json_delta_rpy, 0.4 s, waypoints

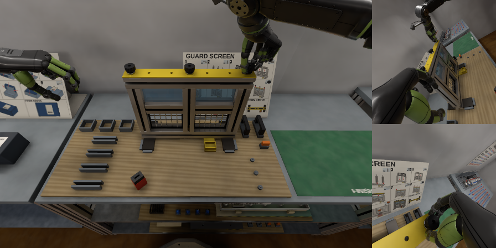R 568 -190 353, 0 1 -100, 57 -82 -1, 25, tips 14 26 124, 24 66 125, 6 65 125, -10 42 56, -22 41 51. L 465 322 342, 12 -32 -94, -32 88 -34, 43, tips 15 -18 125, 24 -76 125, 6 -75 125, -10 -41 66, -22 -39 60. Base. Head 0 49. Camera 101 1 626, 66 0 -75, 0 -100 0

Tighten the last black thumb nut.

{"right": {"position": {"x": 0.1, "y": 0.9, "z": -1.3}, "rotation": {"roll": -1.1, "pitch": 0.4, "yaw": -46.5}, "grip": 0.10, "thumb": {"thumb_x": 4.0, "thumb_y": 13.0, "thumb_z": -3.0}, "index": {"index_x": -0.6, "index_y": -5.3, "index_z": -1.6}, "middle": {"middle_x": -0.2, "middle_y": -6.6, "middle_z": -2.2}, "ring": {"ring_x": -0.2, "ring_y": 0.2, "ring_z": -0.4}, "little": {"little_x": 0.5, "little_y": -0.2, "little_z": 0.3}}, "left": {"position": {"x": 0.2, "y": 0.4, "z": -0.2}, "thumb": {"thumb_x": 0.1, "thumb_y": 0.2, "thumb_z": 0.3}, "middle": {"middle_x": 0.0, "middle_y": 0.1, "middle_z": 0.0}, "ring": {"ring_x": -0.1, "ring_y": -0.2, "ring_z": -0.8}, "little": {"little_x": 0.4, "little_y": -0.5, "little_z": -0.3}}, "base": {"forward": 0.3, "left": 0.1, "turn_left": 0.0}}
